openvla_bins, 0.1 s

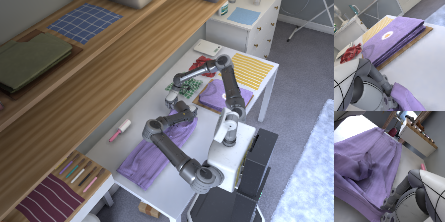R 44 -23 2180, 7 66 74, -67 58 -46, 0, tips 16 35 134, 25 51 135, 6 51 135, -12 51 132. L 184 53 2099, 7 66 74, -59 63 -51, 0, tips 17 -44 135, 25 -57 136, 9 -56 136, -11 -52 131. Base. Camera 1685, -7 -66 -75

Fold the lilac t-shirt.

126 123 120 128 128 127 0 128 128 128 128 128 128 128 128 128 128 128 128 127 123 120 128 128 128 0 128 128 128 128 128 128 128 128 128 128 128 128 128 128 128
